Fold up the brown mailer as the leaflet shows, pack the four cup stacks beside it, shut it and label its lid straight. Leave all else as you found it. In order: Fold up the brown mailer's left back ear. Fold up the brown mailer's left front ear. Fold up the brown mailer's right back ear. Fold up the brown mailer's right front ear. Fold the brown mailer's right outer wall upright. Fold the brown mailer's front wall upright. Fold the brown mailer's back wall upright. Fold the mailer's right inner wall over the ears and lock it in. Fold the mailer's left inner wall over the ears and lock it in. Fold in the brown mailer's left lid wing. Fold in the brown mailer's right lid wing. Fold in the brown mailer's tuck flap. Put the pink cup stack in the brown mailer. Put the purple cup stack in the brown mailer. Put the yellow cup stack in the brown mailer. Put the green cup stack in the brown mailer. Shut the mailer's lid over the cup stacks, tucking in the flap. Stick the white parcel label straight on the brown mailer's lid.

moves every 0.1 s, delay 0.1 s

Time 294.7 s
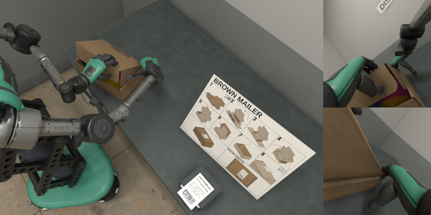C561 R485729426495598521478479595096t515488623i521597626m504606625r487607621l472605602e450671326 L450700408542572556457570442046t515484625i522423626m504423625r488424622l473422609e363681430

Lt500499500
Ri500498500 Lt500498500i499504499
Ri500499500
Lt500497501m500504500
Ri500501500 Lt500496501i500504500r499500500
Lt500496500
Lt500495500i500505500m500504499
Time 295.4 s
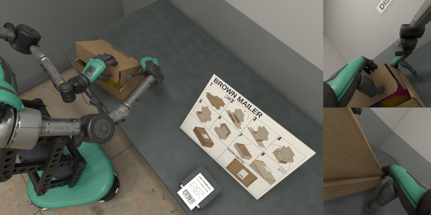C561 R485729426495598521478479595096t515488623i521596626m504606625r487607621l472605602e450671326 L450700408542572556457570442045t515484625i521424625m504424626r488424621l473422609e363681430

Ri500498500 Lt500495499
Lr501500500
Ri500497501
Ri500497501 Lt500495499
Lt500494499
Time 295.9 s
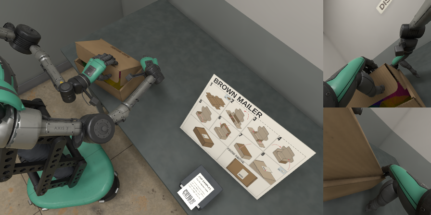C561 R485729426495598521478479595096t515488623i520596626m504606625r487607621l472605602e450671326 L450700408542572556457570442045t515484624i521424626m504424626r488424621l473422609e363681430

Ri501499500
Ri501499500 Li500505499
Lt500494500
Ri501500500
Lt500493499
Lt500493499
Ri500499500 Li500506499m500504498
L500501500
Lt500493499
Ri500499501 Lm501505499
Ri500498501 Lt500492499
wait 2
Ri500498500 Lm500504500
Ri500499500
Ri500499500 Li499506500
Ri500498501 Lt500492500
Lm499505499
Ri501498500
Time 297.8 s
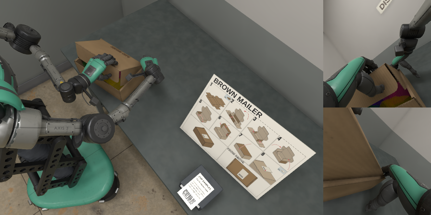C561 R485729426495598521478479595096t515488623i520596626m504606625r487607621l472605602e450671326 L450700408542572556457570442043t515482624i521424626m504424625r488424621l473422609e363681430

Ri501499500 Lt500492499
Ri501500500
Ri500499500 Li500506499
Ri500499500
Ri500499500
Ri500499501 Lt501493498m501504499
hold
Ri501499500
Ri501499500 Lt501494499i500505499
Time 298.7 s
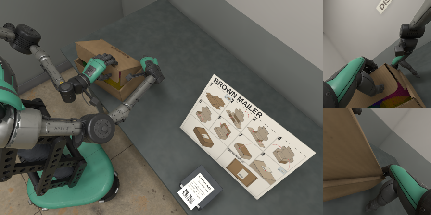C561 R485729426495598521478479595096t515488623i520598626m504606625r487607621l472605602e450671326 L450700408542572556457570442041t515481624i521425626m504425625r488424621l473422609e363681430

Ri501500499
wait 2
Lt501495500
hold
Ri500499501 Lt501496500i500505499
Ri500498501
Ri500497501
hold
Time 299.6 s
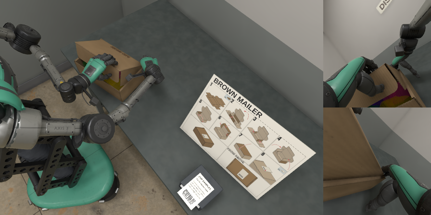C561 R485729426495598521478479595096t515488623i521597626m504606625r487607621l472605602e450671326 L450700408541572556457570442041t515481624i521425625m504425625r488424621l473422609e363681430

Li500505499
Lt500496499
hold
Lt500497499
hold
Lt500497500i500505500
Ri500499500
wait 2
L500502500
Li500504499m499503499
hold
Ri500498500
Ri500498501 Lt501497500
hold
Li500504500m501503500
hold
Ri500498500 L500500501498500501500
Ri500499500 L502495503495501504500
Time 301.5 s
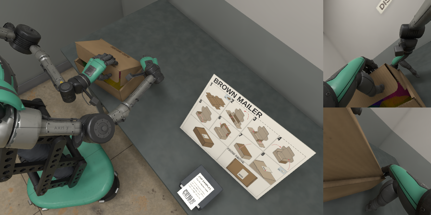C561 R485729426495598521478479595096t515488623i521596627m504606625r487607621l472605602e450671326 L450700408542572556457570442042t515481624i521425625m504425625r488424621l473422609e363681430

L503490505492501506500t500502501i499500500m500499500r500496500l500496500
Ri500499500 L503485504493500505500t500506500i499494500m500492499r500492500l500495500
L502484502495500504500t500507500i499492500m500490499
L502482502495500504500t500507500i500492500m500493500l500497500
Ri500498501 L502480502494500504500t500505500l500497500
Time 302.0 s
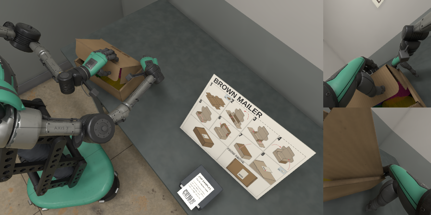C561 R485730426495598521478479595096t515488623i520595626m504606625r487607621l472605602e450671326 L451695409536580548452560436052t515487625i520421625m504419625r488417621l473418609e364680432

L502480503494500504500e507493503
Ri500499501 L503480504494500505500t500502499l500498500
Ri501501499 L505479506493500505500
L506479507493500505500t499500499
Ri501502499 L506479507493500505500t500499500
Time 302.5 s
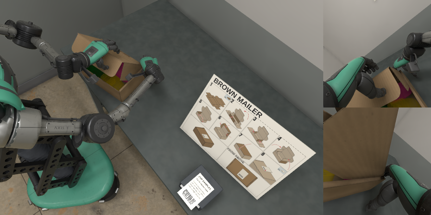C561 R485729426495598521478479595096t515488623i520596627m504606625r487607621l472605602e450671326 L452685410529588538447548430062t515493624i521416625m504416625r488416621l473414609e367677433

Ri500501500 L505478506493500506500t500498500
Ri500506499 L504476505493500505500
Ri500508498 L503474505494500505500t500498500
Ri500508498 L503473503494500504500e514494492
L503476502495500504500e510506476
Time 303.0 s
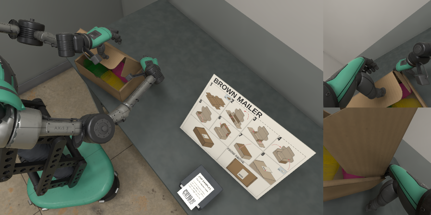C561 R485730426495598521478479595096t515488623i521602625m504606625r487607621l472605602e450671326 L455673413520594526443533425060t515491624i521416625m504416625r488416621l473414609e373673432

Ri500501500 L502487501e505510477
L500496501e500506489
hold
hold
hold
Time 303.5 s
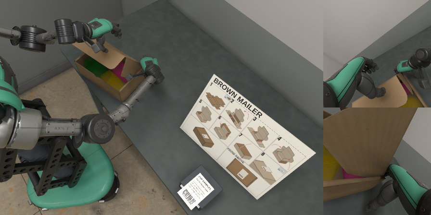C561 R485730426495598521478479595096t515487623i521606624m504606625r487607621l472605602e450671326 L455667414516596522442528424059t515490624i521416625m504416625r488416621l473414609e375675425

hold
hold
hold
hold
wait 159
L487502486499504501500t500494500i500505500m500505500r500505500l500506500e492517479
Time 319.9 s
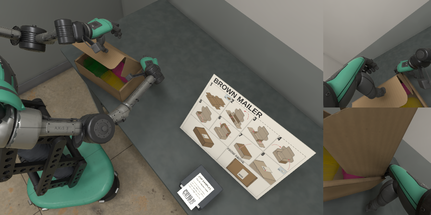C561 R485730426495598521478479595096t515487623i521606624m504606625r487607621l472605602e450671326 L455667414517596522442528424059t515490624i521416625m504416625r488416621l473414609e375675425

L473504472497507502500t500489500i500510500m500511500r500511500l500511500e482530459
L465505466497509502500t500494500i500502500m500501500r500505500l500505500e477532452
L465504466498509502500t501483498i500508499m500504499r500504500l500503500e476525455
L466505466498509503500t500499500i500503500m500503500r500502500l500503500e476520458
L468505468497508503500t500498501i500505500m500505500r500504500e475515463
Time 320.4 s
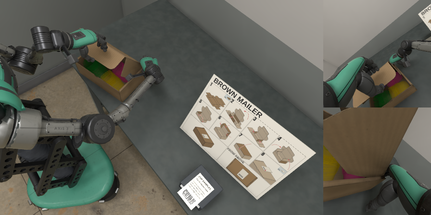C561 R485730426495598521478479595096t515487623i521606624m504606625r487607621l472605602e450671326 L441669400516597516432523431039t516477623i521424625m504422625r488424621l473422609e366687408

L470509471498507503500m500504500e475512475
L474514475498506502500t501489498i500506499
L483526484500502500500t499500500i500501500m500501500e475509509
L493538493501498499500t500502500e472508516
L499546499502496498500t499506501e467508510
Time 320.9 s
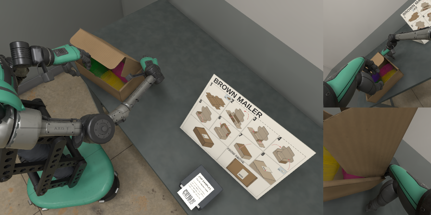C561 R485730426495598521478479595096t515487623i521606624m504606625r487607621l472605602e450671326 L428678388516598513425520437031t515474624i521430625m504427625r488427621l473425609e353694399

L500548501502495498500
L500548501503495497500
L501546501503495497500
L503541505502495498500e487501510
L507534511502494498500e496499513
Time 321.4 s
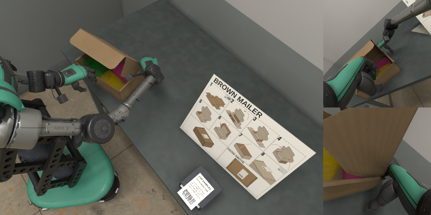C561 R485730426495598521478479595096t515487623i521606624m504606625r487607621l472605602e450671326 L429702388518596519432526431036t515478624i521428625m504427625r488427621l473425609e337697403

L513524517502494498500e503499510
L516517521501494498500e506499505
L518513523501494498500e508499504
L517511522501495499500
L513509518501497499500
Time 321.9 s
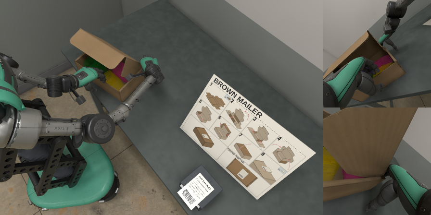C561 R485730426495598521478479595096t515487623i521606624m504606625r487607621l472605602e450671326 L436713398519595523441530425036t515478624i521428625m504427625r488427621l473425609e338697407

L509508512500499500500
L505509507498500502500
L502511503495500504500
L501513501494500504500
L500513500494500504500
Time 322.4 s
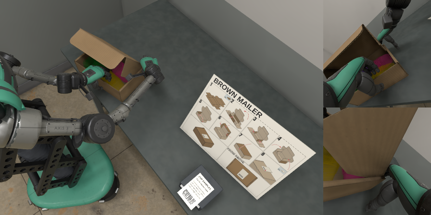C561 R485730426495598521478479595096t515487623i521606624m504606625r487607621l472605602e450671326 L440719403515597520441525423036t515478624i521428625m504427625r488427621l473425609e341696408

L500512501496500503500
L500510500497500502500
L500509500498500502500
L500509500498500502500
L500510500498500502500
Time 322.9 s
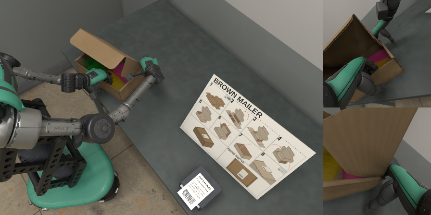C561 R485730426495598521478479595096t515487623i521606624m504606625r487607621l472605602e450671326 L440725403510599514440517422035t515478624i521429625m504427625r488427621l473425609e341696407

L500509501498500501500
L500507502498500501500
L501505502
L501500501500500500500
L500495500502500498500m500499501
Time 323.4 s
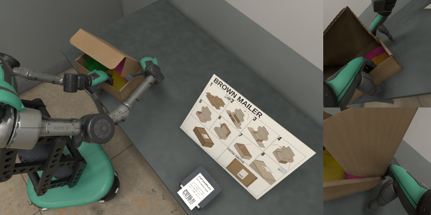C561 R485730426495598521478479595096t515487623i521606624m504606625r487607621l472605602e450671326 L440728403509599511440514421035t515478624i521428625m504428625r488427621l473425609e341696406

L499488499504500497500e500499504
L498484498505500496500t500503500i500497500m500498500r500497500l500497500
L495484502505500496500t500508500i500492500m500492500r500492500l500492500
L490488507504501497500t500514500i500487500m500487500r500487500l500487500
L484493516503502498500t500515500i500486500m500486500r500486500l500486499
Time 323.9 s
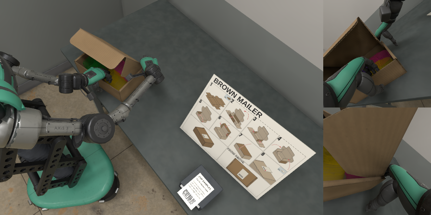C561 R485730426495598521478479595096t515487623i521606624m504606625r487607621l472605602e450671326 L439722404515597518441523423045t515483624i521423625m504423626r488422621l473420609e340696408

L480497522m500490500
L477500525501502499500
L477500525501502499500
L478500525501502499500e472493523
L478500525501502499500e473490524
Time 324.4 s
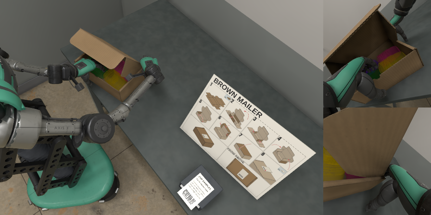C561 R485730426495598521478479595096t515487623i521606624m504606625r487607621l472605602e450671326 L428721415518596520439527426070t515496624i521411625m504411626r488411621l473408608e327695417

L478500525502502499500
L479500523
L487500515501501500500
L495500506
hold
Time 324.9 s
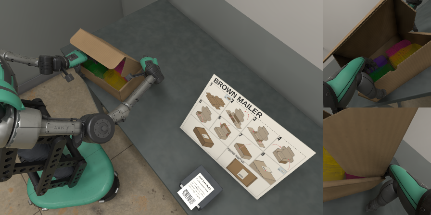C561 R485730426495598521478479595096t515487623i521606624m504606625r487607621l472605602e450671326 L419721426520596522437529428070t515496624i521411625m504411626r488411621l473408608e314690427

L500500499500500500500
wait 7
L500499500
hold
hold
hold
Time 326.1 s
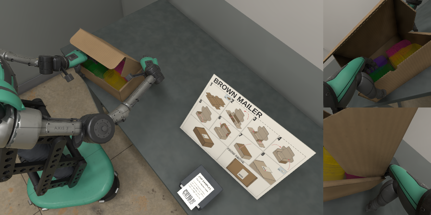C561 R485730426495598521478479595096t515487623i521606624m504606625r487607621l472605602e450671326 L419721426520596522437529428070t515496624i521411625m504411626r488411621l473408608e314690427

L500500500
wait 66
L499506501
L498512502
L498512501
L499507500
L500504500
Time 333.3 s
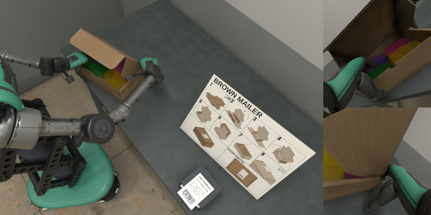C561 R485730426495598521478479595096t515487623i521606624m504606625r487607621l472605602e450671326 L419724426520596522437529428070t515496624i521411625m504411626r488411621l473408608e313689427

hold
L500501500
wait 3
Lm500501500
L500502500
hold
L502501499
L504501497
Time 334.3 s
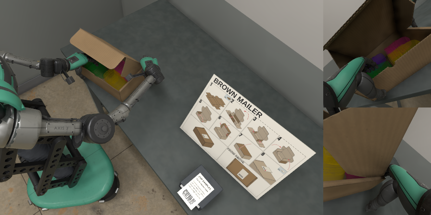C561 R485730426495598521478479595096t515487623i521606624m504606625r487607621l472605602e450671326 L419725426520595522437530428070t515496624i521411625m504410625r488411621l473408608e312689426

L505501496
L505502496
L505502496
L504501496
Lm500502501
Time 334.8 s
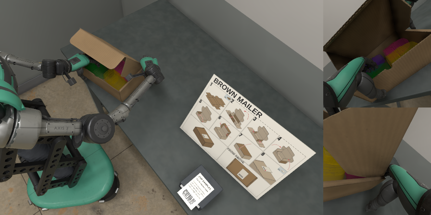C561 R485730426495598521478479595096t515487623i521606624m504606625r487607621l472605602e450671326 L421725425520595522437530428071t515496624i521411625m504410625r488411621l473408608e315691425

L501502499
hold
Lm501503501
hold
hold
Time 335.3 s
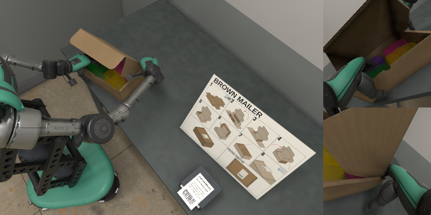C561 R485730426495598521478479595096t515487623i521606624m504606625r487607621l472605602e450671326 L422725424520595523437530428071t515496624i521411625m504410625r488411621l473408608e315691424

Lm501503500
hold
hold
Lm500503500
hold
hold
Lm500504500
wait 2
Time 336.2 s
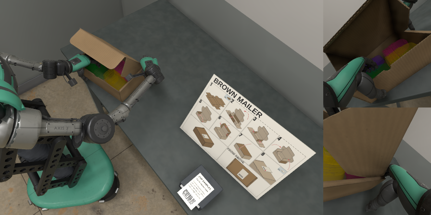C561 R485730426495598521478479595096t515487623i521606624m504606625r487607621l472605602e450671326 L422725424520595523437530428070t515496624i521411625m504410625r488411621l473408608e315691424

Lm500504501
hold
hold
hold
hold
Lm501504500
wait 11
Lm500504500
hold
hold
hold
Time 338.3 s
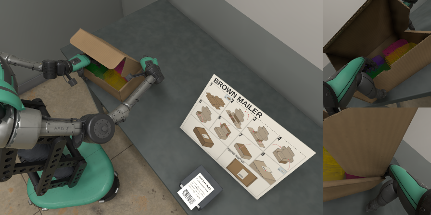C561 R485730426495598521478479595096t515487623i521606624m504606625r487607621l472605602e450671326 L422725424520595523437530428070t515496624i521411625m504411625r488411621l473408608e315691424

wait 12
Lm500503500
hold
hold
hold
hold
L502502498m500504501
L503502497
L503502497
L502502498
L500503499
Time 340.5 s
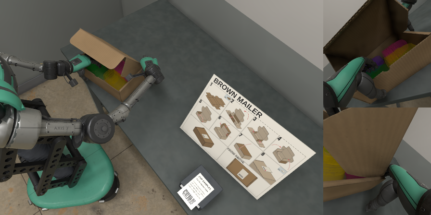C561 R485730426495598521478479595096t515487623i521606624m504606625r487607621l472605602e450671326 L423725423520595523437530428070t515496624i521411625m504411625r488411621l473408608e316691424

L498503501m501503500
L496502503
L495501503
L496496502
L498490500
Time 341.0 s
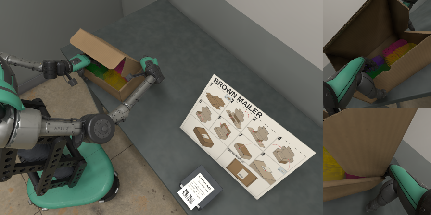C561 R485730426495598521478479595096t515487623i521606624m504606625r487607621l472605602e450671326 L422725424520595523437530428070t515496624i521411625m504411625r488411621l473408608e315691424

L499486496497498500500m500499500
L498485490495495500500
L494486482491492501500m500497500
L493487477488490501500
L495492483491492500500
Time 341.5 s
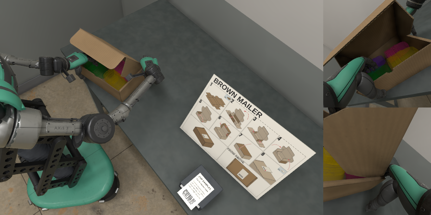C561 R485730426495598521478479595096t515487623i521606624m504606625r487607621l472605602e450671326 L420718420518597516442524422070t515496624i521411625m504412626r488411621l473408608e317693421

hold
hold
hold
hold
Li500499500l500501501
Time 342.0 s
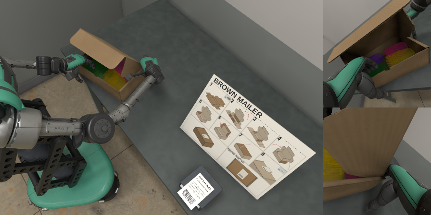C561 R485730426495598521478479595096t515487623i521606624m504606625r487607621l472605602e450671326 L418717416517598510447517417070t515496624i521411625m504411626r488411621l473408608e318694417

Lt517493501i501490498m499496500r500499500
Lt544468494i502475493m499484500r499489500l499498499
Lt556442478i504461484m500462495r498473496l495487494
Lt539424460i505461479m500445480r496455483l490473484
Lt500427454i504474483m501455478r496461481l488471479
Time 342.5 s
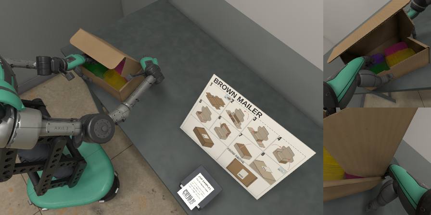C561 R485730426495598521478479595096t515487623i521606624m504606625r487607621l472605602e450671326 L419717416517598510447517417061t567458614i523380616m504384625r486392620l471404607e318694417

Lt485453468r497477486
Lt483478486i501491491m500491491r498490491
Lt492492494r499493493
Lt495496498m500498498l499497496
L503503505500499501500t497498499
